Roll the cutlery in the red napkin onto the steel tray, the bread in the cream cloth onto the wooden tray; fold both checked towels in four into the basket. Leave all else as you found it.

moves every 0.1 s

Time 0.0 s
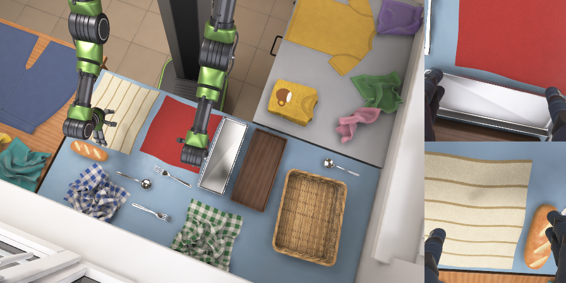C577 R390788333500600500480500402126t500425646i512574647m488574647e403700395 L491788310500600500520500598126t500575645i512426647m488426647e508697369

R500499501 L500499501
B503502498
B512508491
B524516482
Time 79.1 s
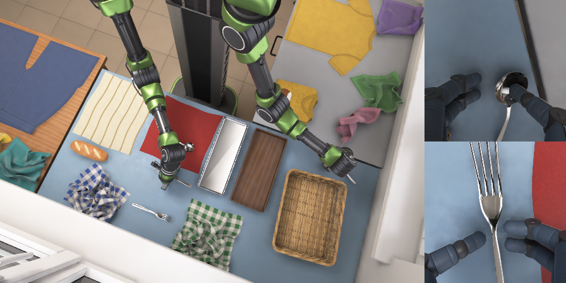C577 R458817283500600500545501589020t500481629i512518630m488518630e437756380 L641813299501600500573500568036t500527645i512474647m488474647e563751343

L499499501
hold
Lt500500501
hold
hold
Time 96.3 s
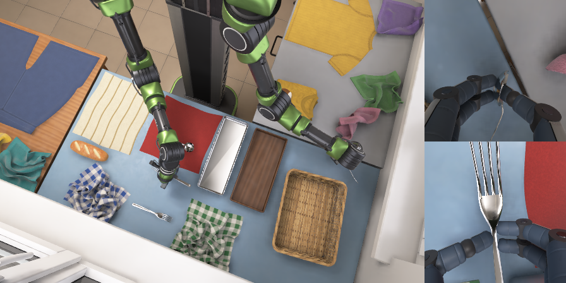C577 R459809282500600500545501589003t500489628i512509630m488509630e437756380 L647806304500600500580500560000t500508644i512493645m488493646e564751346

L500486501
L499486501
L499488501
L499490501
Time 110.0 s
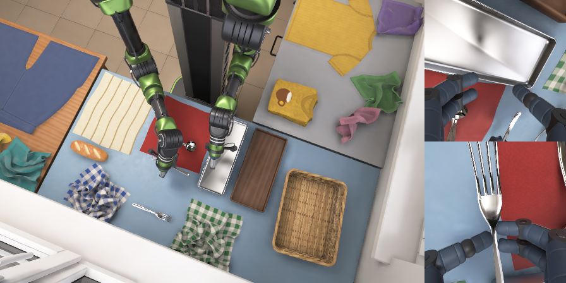C577 R457805294500600499545501589003t500489628i512509630m488509630e434759390 L505793299491597477489476404044t500531646i512470647m488470647e540755410

R504500530500498500500 L503498488508498497500
R504500531 L500498489508499497500
R504500532 L499499489508500497500
R505500532501499500500 L498499489507500497500
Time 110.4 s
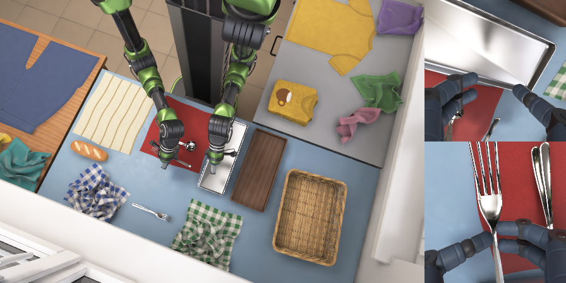C577 R459805304500600499543501590003t500489628i512509630m488509630e432761397 L506793295495599487490486401045t500531646i512470647m488470647e536758401

R505501533501498500500 L498499489507500497500
R505501532 L498499489507500497500
R505501532 L499499490507500497500
R504500530500499500500 L499499491507500497500
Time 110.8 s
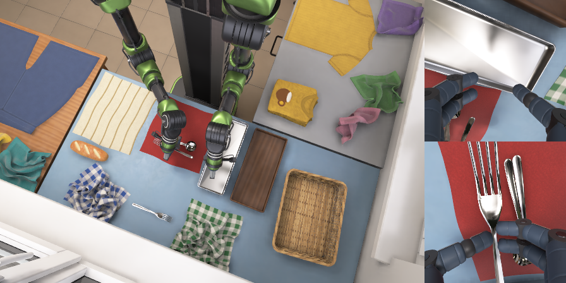C577 R461806314500600500542500591003t500489628i512509630m488509630e429762405 L506793291498600494490494401045t500531646i512470647m488470647e533761392

R503500526 L499499492506500498500
R503500521500499500500 L499499494505500498500
R502500515 L499499496
R502500510 L499499498502500499500
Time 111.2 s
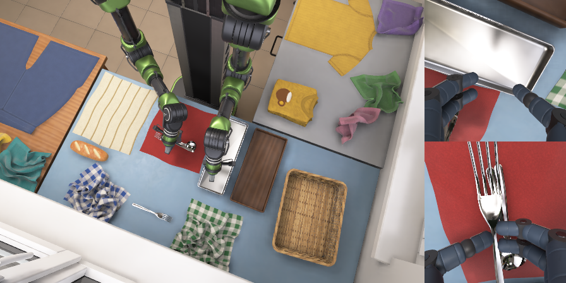C577 R461806320500600500541500591003t500489628i512509630m488509630e426763410 L505793289500600500490500401045t500531646i512470647m488470647e531762386

hold
L500499500
hold
hold
hold
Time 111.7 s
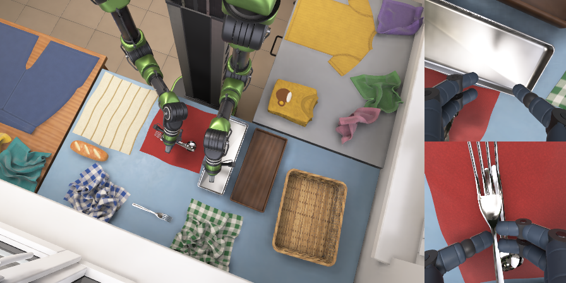C577 R462806321500600500541500591003t500489628i512509630m488509630e426763411 L505793289500600500489500401045t500531646i512470647m488470647e531762385

hold
R500500503498499499500
R501502505496499499500
R502504507492499498500
R504506508490499498500
